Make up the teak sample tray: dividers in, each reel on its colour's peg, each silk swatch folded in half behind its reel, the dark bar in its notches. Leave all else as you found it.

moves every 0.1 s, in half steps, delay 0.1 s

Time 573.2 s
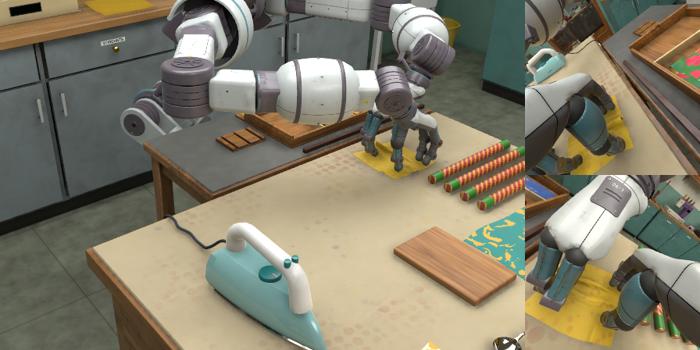C531 R591698598501600501584499554056t521520653i530596654m506596655e458640577 L578697622500600500582500557063t521482653i530399654m506399654e598647744

Lt500513500i500491500m500490500
Lt500507500m500490500
Rt500499500 Lt500502500m500492500
hold
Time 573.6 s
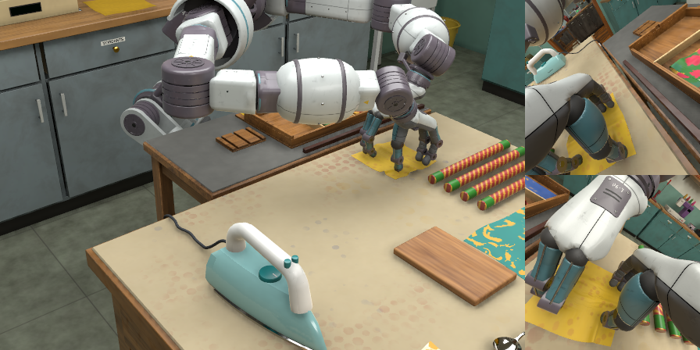C531 R591698598501600501584499554056t521520653i530596654m506596654e458640577 L578697622500600500582500557085t521495653i530390655m506389654e598648744

hold
hold
R501492498 L500492500m500500501
R501486498 L500486500m500501501
R500486500 L500486500m500503500
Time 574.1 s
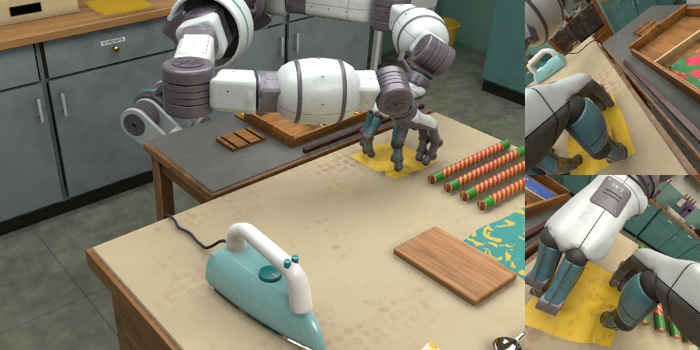C531 R591697598501600501584499554056t521519653i530596654m506596654e458640577 L578696622500600500582500557086t521495653i530390654m506386655e598647744

Lm500503500
hold
hold
R500500500500496500500t500502500i500499500m500499500 L499500497500498500500t500497500i500502500m500502500
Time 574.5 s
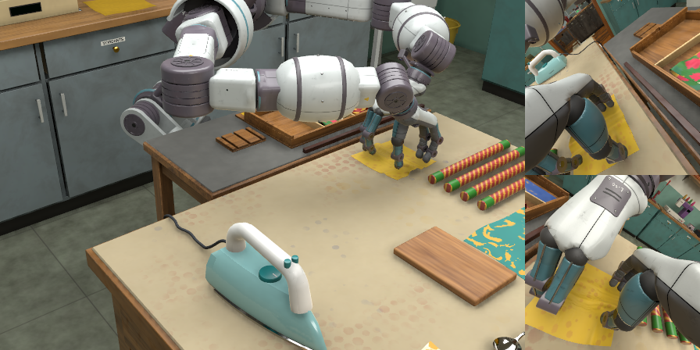C531 R591696598501600501584499554056t521519653i530596654m506596654e458639577 L578695622500600500582500557085t521495653i530390654m506389655e598647744

R500500500500494500500t500505500i500495500m500496500 L495500496500496500500t500493500i500506500m500505500
R500500500500494500500t500509500i500492500m500492500 L493500496500496500500t500490500i500509500m500508500e500492500
R501500498500494500500t500511500i500490500m500490500 L494500494500496500500t500489500i500510500m500510500e499492502
R501498498500494500500t500502500i500497500m500497500 L495500494t500489500i500511500m500511500e499494502
